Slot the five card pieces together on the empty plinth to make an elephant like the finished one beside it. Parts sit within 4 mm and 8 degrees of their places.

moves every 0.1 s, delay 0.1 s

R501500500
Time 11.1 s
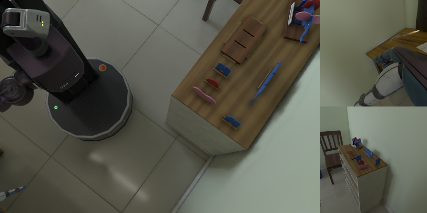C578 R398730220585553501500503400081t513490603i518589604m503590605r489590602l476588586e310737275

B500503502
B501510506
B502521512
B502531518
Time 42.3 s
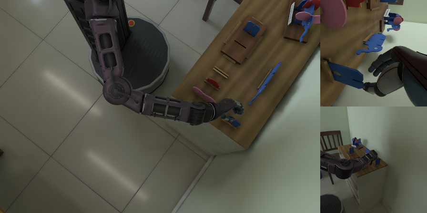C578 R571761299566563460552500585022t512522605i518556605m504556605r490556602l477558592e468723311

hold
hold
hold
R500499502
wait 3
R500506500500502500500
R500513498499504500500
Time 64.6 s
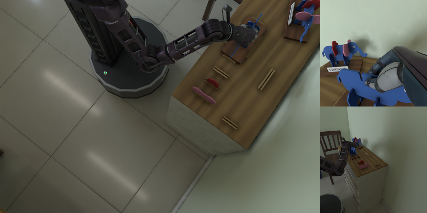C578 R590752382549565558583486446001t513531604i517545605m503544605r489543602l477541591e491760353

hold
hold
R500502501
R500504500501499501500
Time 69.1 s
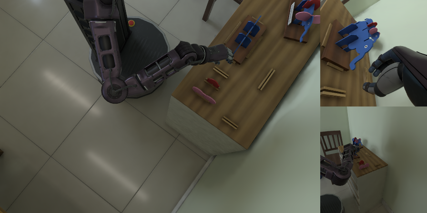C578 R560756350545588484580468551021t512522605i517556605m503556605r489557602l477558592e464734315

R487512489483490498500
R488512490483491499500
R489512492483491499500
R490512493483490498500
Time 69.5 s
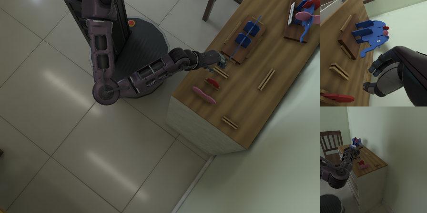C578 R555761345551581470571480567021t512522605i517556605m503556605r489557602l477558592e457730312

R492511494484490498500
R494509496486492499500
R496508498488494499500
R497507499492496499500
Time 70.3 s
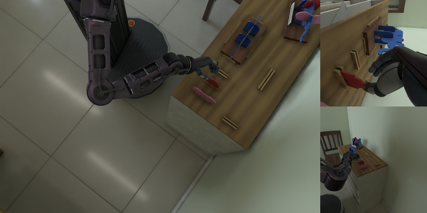C578 R551767340559568457558500581021t512522605i517556605m503556605r489557602l477558592e453729312

R500500501
hold
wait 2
R501505500
R502511498501500500500
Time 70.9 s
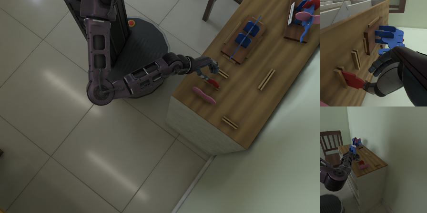C578 R551768340560568457558500581021t512522605i517556605m503556605r489557602l477558592e453729312

R503516498
R503517498t500503500i500497500m500497500r500497500l500497500
R503516498t500504499i501500500m500499500
R502514498t500503500i501498500m500498500
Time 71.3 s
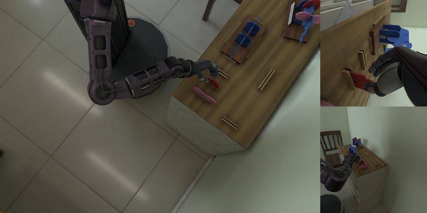C578 R552774339560568458558500581019t513524605i517555605m503555605r489555602l477556592e453731313

R502510500t500503499i500499500
R501507500t500500501i500498500
R501504500t500502500i500499500m500499500
Rt500499500i500501500
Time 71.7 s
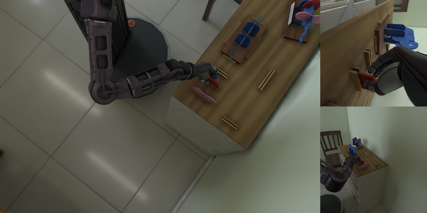C578 R553778339560568458558500581015t513526604i518553605m503554605r489554602l477555592e454733314

Ri500500501
R500499501t500504500i500496500m500495500r500495500l500494500
Rt500504500i500495500
Rt500504500i500494500m500495500r500495500l500494500
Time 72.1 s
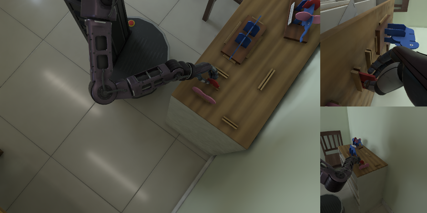C578 R553778339560568458558500581011t513528604i518552605m503551605r489551602l476552592e454734314

Rt500504500i500495500m500495500r500495500l500494500
Rt500504500i500494500m500495500r500495500l500495500
Rt500504500i500494500m500495500r500495500
Rt500503499i500498499m500499499r500494500l500496499
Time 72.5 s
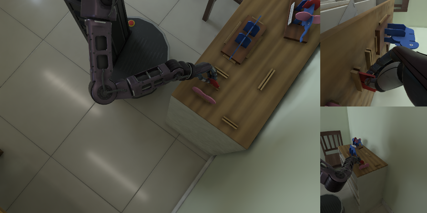C578 R553778339560568458558500581002t513531605i518546606m503545606r489545602l476545592e454734314

hold
Rr500499499
R500497501r501498499
R500494501
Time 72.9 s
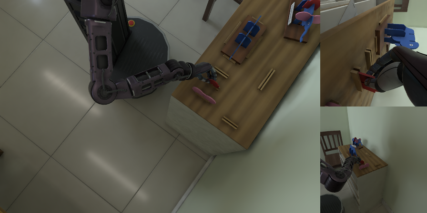C578 R553778339560568458558500581002t513530605i518545605m503545605r489543603l476542591e454734314

R500489501r500499499
R500487502r500498499
R500484501
R501482501r500499500
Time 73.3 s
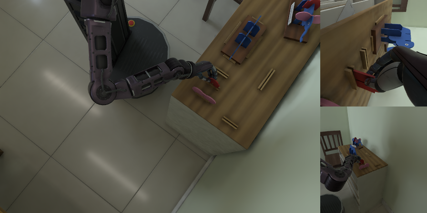C578 R553774339560568457558500581002t513531605i518545605m503545605r489543602l476542591e454732313

R500484501
R500489501
R500494501
hold
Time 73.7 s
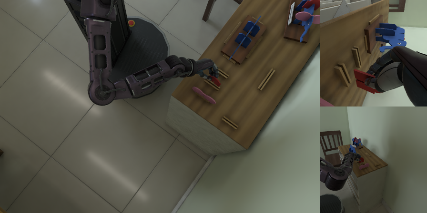C578 R553769339560568458558500581002t513531605i518546605m503545605r489543603l476542591e454729312

hold
hold
R501493502
R502485504499499500500
R505474508
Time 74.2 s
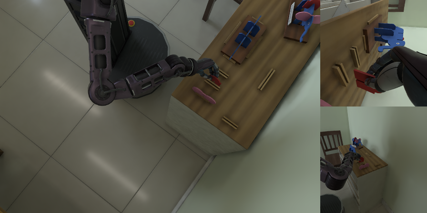C578 R553767339560568457558500581002t513531605i518546605m503545605r489543603l476542591e454728312

R509466513499499501500
R515461520499499501500
R519461527498498501500r501498499
R524465534498498501500
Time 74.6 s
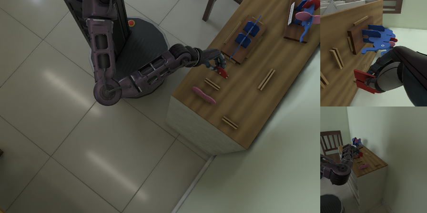C578 R557753345560568457557501582002t513531605i518546605m503545605r489543603l476542591e460726311

R527470537498498501500
R529477540r500500499
R529482542499499501500
R530487544498498500500
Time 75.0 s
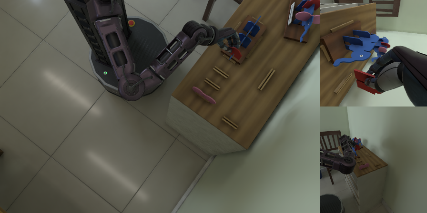C578 R568742360560568457555504583002t513531605i518546605m503545605r490542602l476542591e480727315

R531491544498498500500r500501501
R531495543498498500500
R529498542498498501500
R525501538498498501500
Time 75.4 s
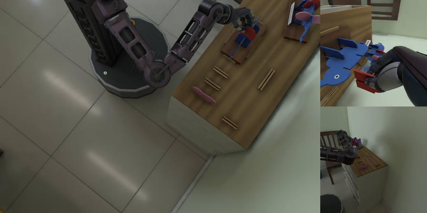C578 R580739377560567457553507585002t513531604i518546605m503545605r489543603l476542591e499727327

R521503532i500499500r500498499
R515506523499499500500
R511508517
R505508509
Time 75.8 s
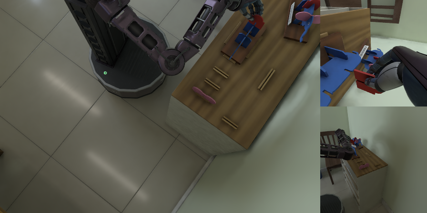C578 R588741389560567457551509585002t513531604i518546606m503545605r489542602l476542591e511728338

R501507504
hold
hold
R500500501
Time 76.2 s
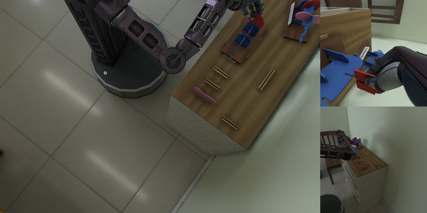C578 R589743390561567457551509586002t513531604i518546606m503545605r489542602l476542591e511729340

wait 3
R499501501500499500500
R499502500501498501500
R499503500502497502500
R500503500502497502500
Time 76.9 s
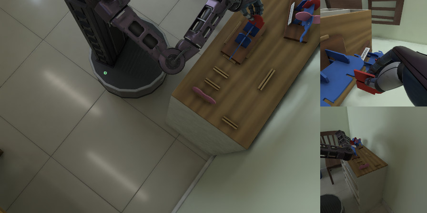C578 R589744390561568459549509586002t513531604i518546606m503545605r489542602l476542591e511729340

R500504501
R499506501501499500500
R499509501
R499510501
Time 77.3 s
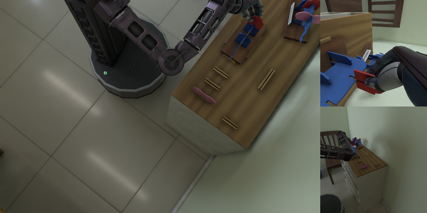C578 R589746390561569462547507588002t513531604i518546606m503545605r489542602l476542591e510730339

R500510501
R500509501
R500508501
R499507501
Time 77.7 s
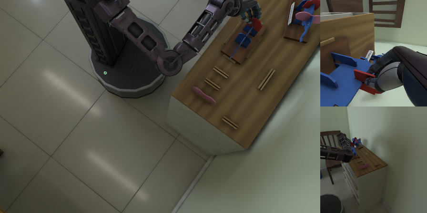C578 R589750390561569462547507588002t513531604i518546606m503545605r489542602l476542591e509732339

R499505501
R499504501
R500503501
hold
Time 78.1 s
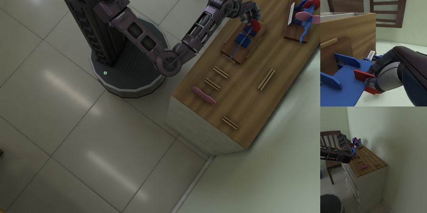C578 R589753390561570462547507588002t513531604i518546606m503545605r489542602l476542591e508733339

hold
hold
R500501502
R500503502500501500500
R499505502500502500500
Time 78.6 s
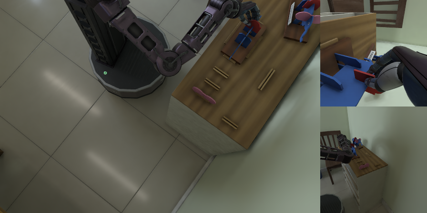C578 R589753390561570462547507588002t513531604i518546606m503545605r489542602l476542591e508734339

R499506502499502500500e501500501
R499505502499502500500
R500504501t500502499r500501500
Rt500501500i500499500r500500501
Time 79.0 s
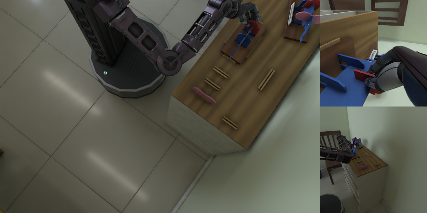C578 R589755390560569459550508586002t513531604i518546606m503545605r489542602l476542591e508734340

Rt500499500i500501500m500501500r500501500l500501500
Rt500497500i500504500m500504500r500503500l500504500
Rt500495500i500506500m500506500r500505499l499504500
Rt500492500i500510500m500510500r500514500l500511500
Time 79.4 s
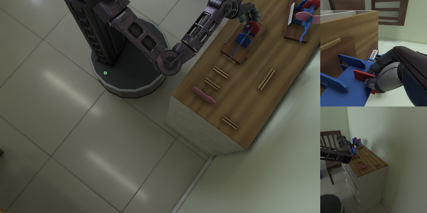C578 R589756390560569459550508586006t513529604i518548606m503547605r489545602l477544591e508735340

Rt500494500i500507500r500511500l500511500
hold
Rl501506500
hold
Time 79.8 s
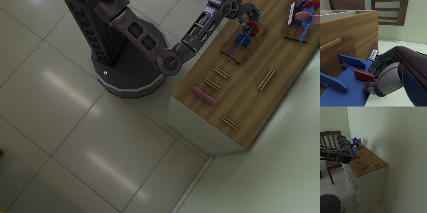C578 R589756390560569459550508586021t513523604i518556606m503556605r489556602l476555591e508735340

R499499502
R496496504
R492492506
R486486504
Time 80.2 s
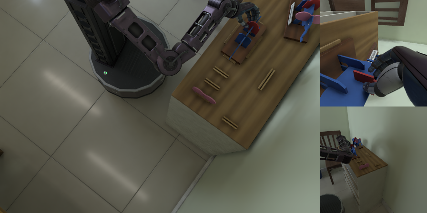C578 R588755391560569459550508586022t513522604i518556606m503556605r489557602l477558591e508735340

R481483499500501500500
R474488485501502500500
R469496472501502499500
R466504461501502499500
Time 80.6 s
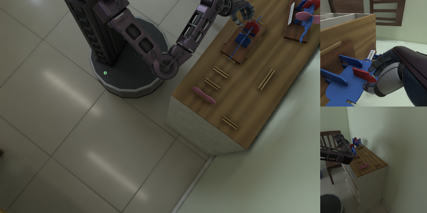C578 R579750388559569459551507586022t513522604i518557606m503556605r489557602l477558591e505734336

R465508456501502499500
R466511455501502499500
R467512455501502499500
R468513455
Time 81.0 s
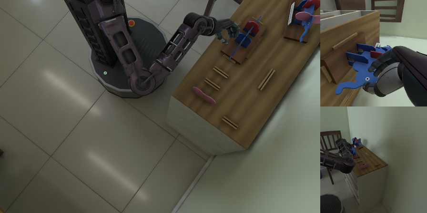C578 R566753369560569459553505584022t513522604i518557606m503556605r489557602l477558591e487734322

R468514454500502499500
R469515455500502499500
R470517455501502499500
R471518456501502499500
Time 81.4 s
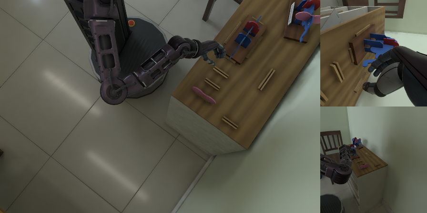C578 R554759350560568458555503583022t513522604i518557606m503556605r489557602l477558591e464729312

R472518458501502499500
R475517463
R480515470501502499500
R487513480
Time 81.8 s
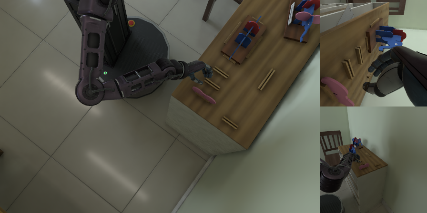C578 R543766333560568458557501582022t513522604i518557606m503556605r489557602l477558591e446721309

R493510489
R497506495
hold
hold
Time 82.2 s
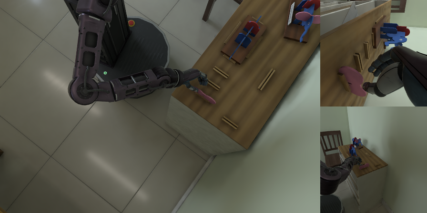C578 R540770328560568457558500581022t513522604i518557606m503556605r489557602l477558591e442718309

hold
R500505500500501500500
R500511499
R500516498
R502518498t500503500i499497499m500497500r500497500l500497500
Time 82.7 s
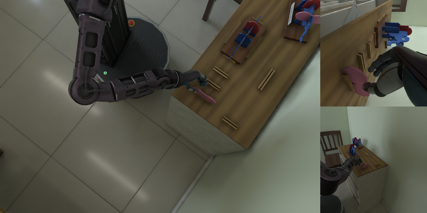C578 R540773328559568457559500581022t513522604i518557606m503556605r489557602l477558591e442719309

R503517499t500504499m501500500
R503514499t500503500i500497500m500498501
R502510500t500502499i500499500m500501500
R501507500t500501500
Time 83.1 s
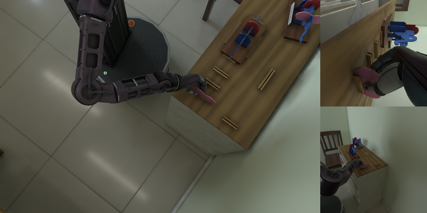C578 R541779327559568457559500581016t513526604i518554605m503555605r489554602l477555591e443723310

Ri500499500m500499500
Rt500501500i500499500
hold
Rt499503501i500495500m500495500r500495500l500496500
Rm500495500
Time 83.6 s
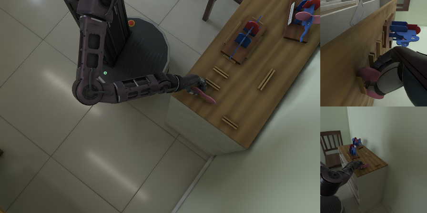C578 R541781327559568457559500581014t513527604i518552605m503554605r489554602l477555591e444724311

Rt500503500i500495500m500495500r500495500l500496500
Rt500506500i500495500m500495500r500495500l500496500
Ri500495500m500495500r500495500l500496500
Rt500505500i500495500m500494500r500495500l500496500
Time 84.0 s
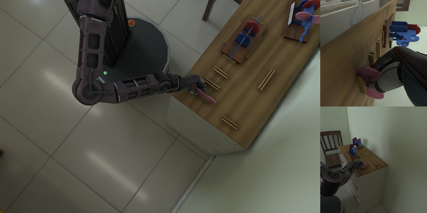C578 R541780327559568457559500581004t513531605i518547605m503548605r489547602l477550591e444724311

R500499501t500504498i500498499m500499499r500494500l500493500
R501496501i500498499
R501492501i500498498m500501499r501498499l500496500
R500488501i500500499r501498499
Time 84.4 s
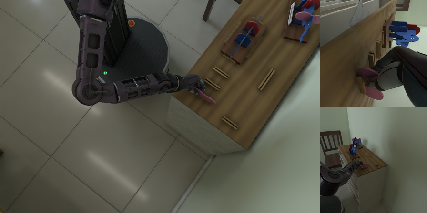C578 R541780327559568457559500581002t512530605i518544606m503545605r489543603l477543592e444724311

R499486501i500501499
R500482501
R500483501
R500487501
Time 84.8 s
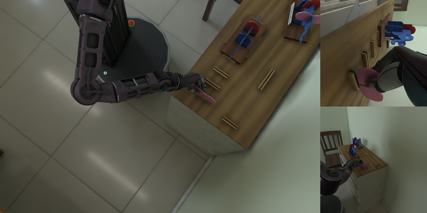C578 R541774327559568457559500581002t512530605i518543606m503546605r489542603l477542592e443720310

R500492501
R501496501
hold
hold
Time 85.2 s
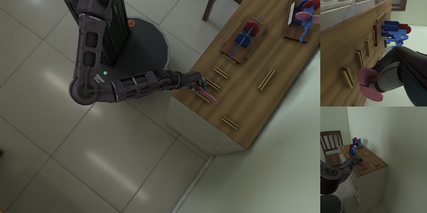C578 R541771327559568457559500581002t512530605i518543606m503546605r489542603l477542592e443718309

hold
R503495506
R508489512499499500500
R515482522
R521478529499499500500
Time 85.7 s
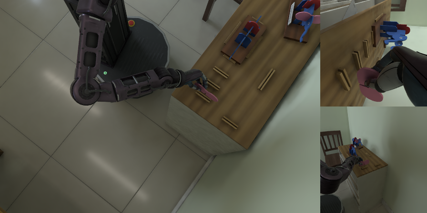C578 R543769329559568457558500581002t512530605i518543606m503546605r489542603l477542592e444719309

R526474535499499500500
R529473540
R530473542500499500500e546513505
R531473543499498500500
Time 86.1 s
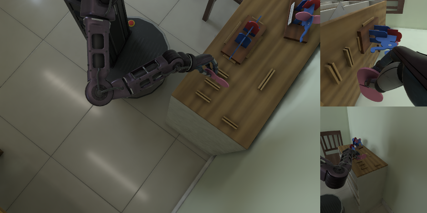C578 R552759342560568457557501582002t512530605i518543606m503546605r489542603l477542592e456725310

R531473543
R531474544
R530477542499499500500
R529479542
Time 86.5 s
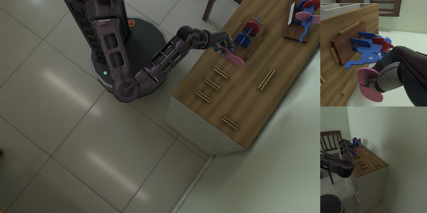C578 R564749359560567457556502583002t512530605i518543606m503546605r489542603l477542592e477729315

R527483538499499500500
R523488534t501505499i500500499
R517497526500499500500
R512504518
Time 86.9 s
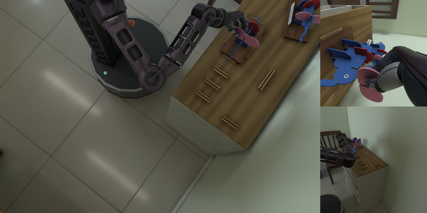C578 R575742375561567457555503583002t513530605i518543606m503546605r489542603l477542592e496729325

R506507510
R502507505
R499505502
hold
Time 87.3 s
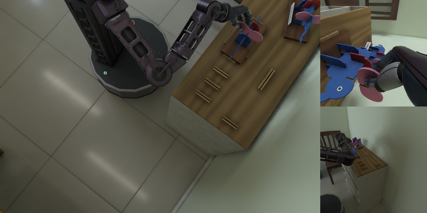C578 R578744380561567458555503584002t513530605i518543606m503546605r489542603l477542592e500731329

hold
hold
R500503501499500500500
R499506501
R499509501
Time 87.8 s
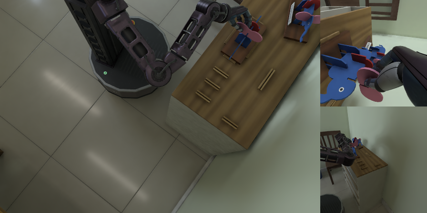C578 R578745380561567458554503584002t513530605i518543606m503546605r489542603l477542592e500731329

R499509501
R500511502
R500512502
R500512501
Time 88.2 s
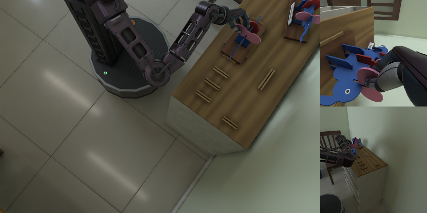C578 R578749380561567457554504584002t513530605i518543606m503546605r489542603l477542592e499733329

R499509501
R499507501
R500506502
R501506502
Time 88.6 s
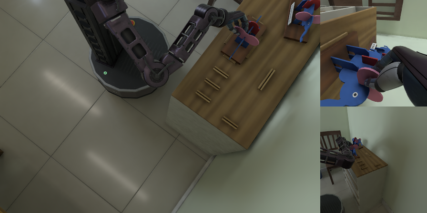C578 R578753380561567457554504584002t513530605i518543606m503546605r489542603l477542592e497736330

R501505502
R500503502
hold
hold
